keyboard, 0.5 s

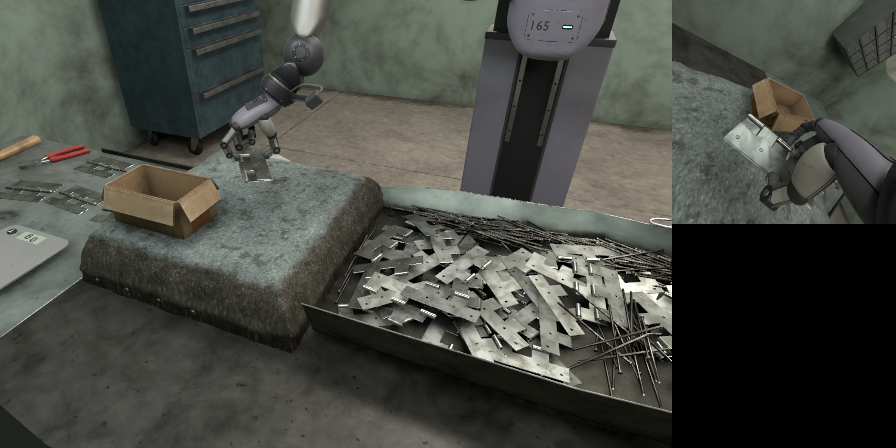R -152 343 732, -5 100 -5, -95 -6 -30, 27, tips 13 13 92, 14 66 92, 5 38 53, -8 35 47. Camera 518, 0 55 84, 100 0 0

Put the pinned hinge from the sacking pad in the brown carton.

> a68 r21 s34 k2 q21 j3 x15
